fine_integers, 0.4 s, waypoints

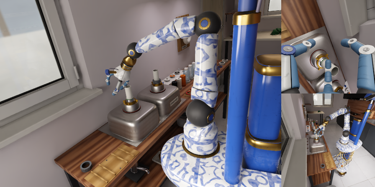R 511 -114 311, 61 -4 -79, 32 -90 30, 68, tips 0 -42 146, 36 21 147, -36 21 147. Base. Camera -7 677 688, 39 -82 -42, -92 -36 -14
51129,-11404,31074,27435,6083,9303,6766,0,-4165,14639,3642,2115,14671,-3606,2097,14673,0,0,0

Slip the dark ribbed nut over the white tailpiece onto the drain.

53471,-2464,25419,26192,11732,5415,6821,0,-4145,14709,3650,2129,14666,-3632,2122,14678,-3,2,2
